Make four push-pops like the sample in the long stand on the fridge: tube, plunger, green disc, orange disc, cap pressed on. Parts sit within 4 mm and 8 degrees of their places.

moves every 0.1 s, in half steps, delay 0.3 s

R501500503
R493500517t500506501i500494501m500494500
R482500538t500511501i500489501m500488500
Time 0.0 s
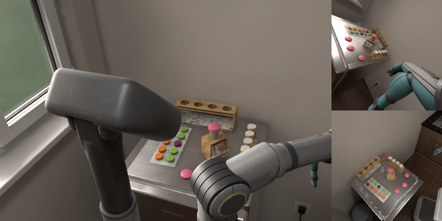C533 R587656400500600500505500600081t513490603i518589604m503590605e517605343

R468498562t500511501i500488501m500488500
R458498580t500502500i500498500m500501500
R452498593t500511501i500494501m500498500
R450498596t500502500i500498500m500497500
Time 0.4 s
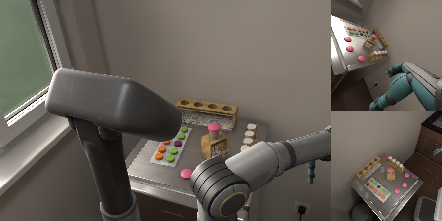C533 R584656405500600500505500600067t513499605i518578606m503579605e517605343

R451500594t500503500
R455500587t500500499i500499499m500496500
R465500567t500511500i500495500m500496500
Rt501526497i500485499m500491499
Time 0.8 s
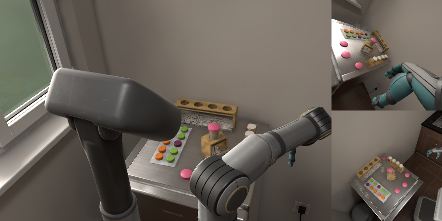C533 R576656421500600500505500600060t513504605i518575606m503577605e518605345

R494498515t500498500i500501500m500499500
Ri500505500
Ri500508500
hold
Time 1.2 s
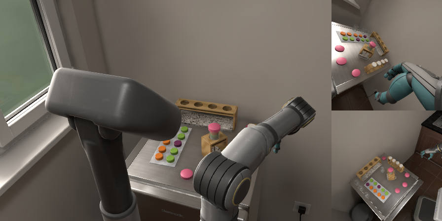C533 R572656429500600500505500600036t513519604i518566605m503570605e519605347

hold
hold
R502488501e499488502
R502472501e499472502
R502456501e500456500
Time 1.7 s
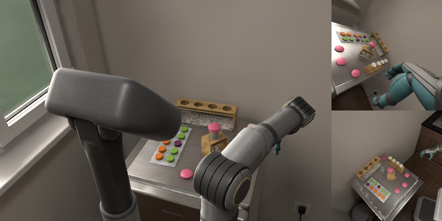C533 R572655429500600500505500600057t513505605i518574605m503574605e519605347

R499452502e500450500
R499460502e500456500
R500476500
hold
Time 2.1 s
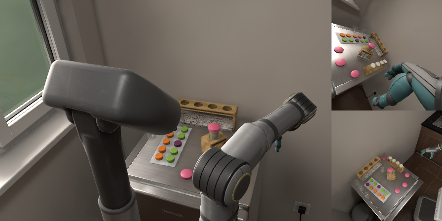C533 R572650429500600500505500600057t513504605i518574605m503574605e519599347

R502498501
hold
hold
hold
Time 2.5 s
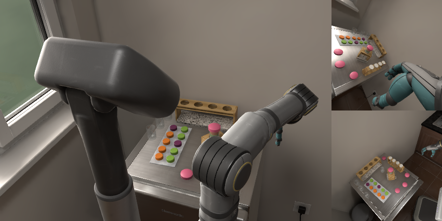C533 R572646429500600500505500600057t513504605i518574605m503574605e519596347

B501502499
B504509495
B508518489
B513529482
B517538477
B521547472
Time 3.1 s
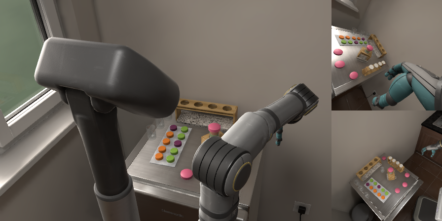C533 R571646429500600500505500600057t513504605i518574605m503574605e516596349

B524553468
B527559464
B529563462
B531566460
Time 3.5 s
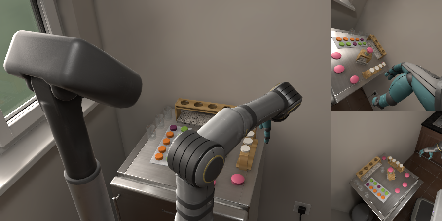C533 R562646434500600500512500599057t513504605i518574605m503574605e500596358

B531566459
R501500503 B531565460
B529563462
B527559464
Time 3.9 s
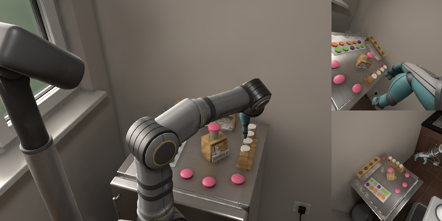C533 R548646442500600500523500597057t513504605i518574605m503574605e478596373

B524553467
B521546471
B517538477
B513529482
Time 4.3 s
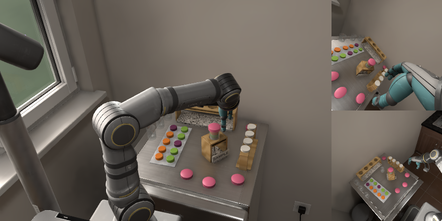C533 R535646451500600500533500594057t513504605i518574605m503574605e459596390

B509520488
hold
hold
hold
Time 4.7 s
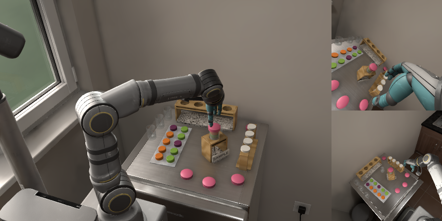C533 R528646457500600500539500592057t513504605i518574605m503574605e450596399

hold
hold
hold
hold
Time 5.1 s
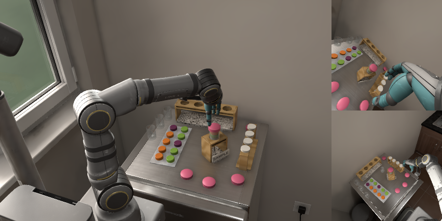C533 R528646457500600500539500592057t513504605i518574605m503574605e450596399

R506508536501498503500
R511516572503498506500
R512526609504496509500
R509530626506496510500
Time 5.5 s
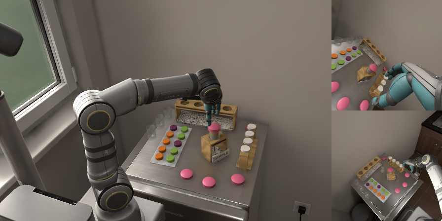C533 R528646458500600500539500592057t513504605i518574605m503574605e450596400

R498532633506494510500
R489532637506494510500
R478534636505494512500
R470534633507494511500
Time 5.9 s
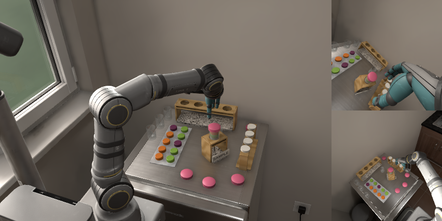C533 R529651478494600502537500593057t513504605i518574605m503574605e462598407

R462536631507494511500
R455538627507494511500
R446540623506494513500
R439542619506496513500
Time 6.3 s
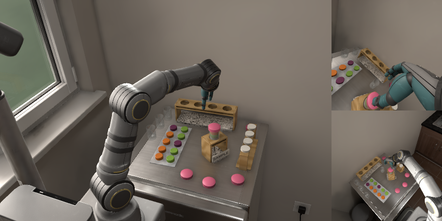C533 R525657501487599505533500594057t513504605i518574605m503574605e471603418

R432544615506496513500
R428546611507494511500
R421550602506494513500
R418554596508494514500
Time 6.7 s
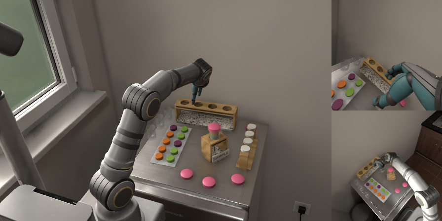C533 R515664522479598507530500595057t513504605i518574605m503574605e476610429

R413560588508494514500
R410564582508492514500
R406572572507492516500
R408578562509492517500
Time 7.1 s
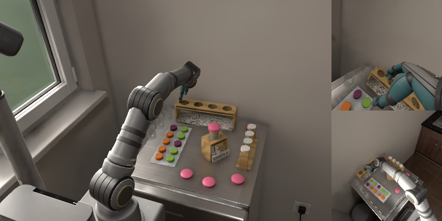C533 R501673539471595509526499596057t513504605i518574605m503574605e476618439

R412590550509494517500
R423598536507494516500
R443596522506494513500
R465582512506496510500
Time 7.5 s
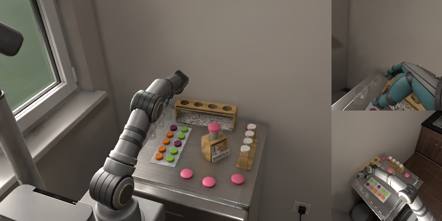C533 R485686551462592512522497598057t513504605i518574605m503574605e476626447

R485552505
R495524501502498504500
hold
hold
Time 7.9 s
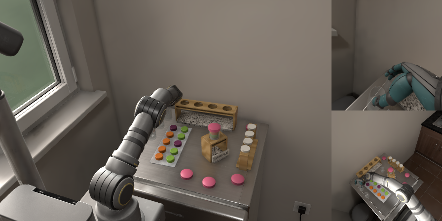C533 R477701554455589513519495598057t513504605i518574605m503574605e478634451

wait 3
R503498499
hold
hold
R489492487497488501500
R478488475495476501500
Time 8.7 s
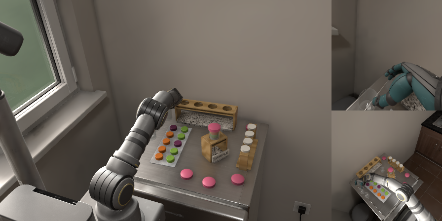C533 R477702554455588513519495598057t513504605i518574605m503574605e479635451

R470492468493468500500
R470502468493468500500
R478506478493476500500
hold
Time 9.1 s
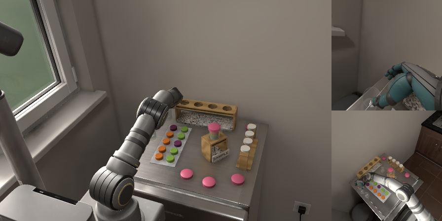C533 R474701551454588507509497600057t513504605i518574605m503574605e479634450

hold
R500498500500500500500
hold
hold
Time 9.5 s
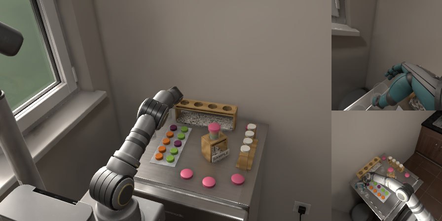C533 R471701548453588499498500600057t513504605i518574605m503574605e479635451

R500510500
R500524500
R500540500
R500546500
R501536498
R501520498
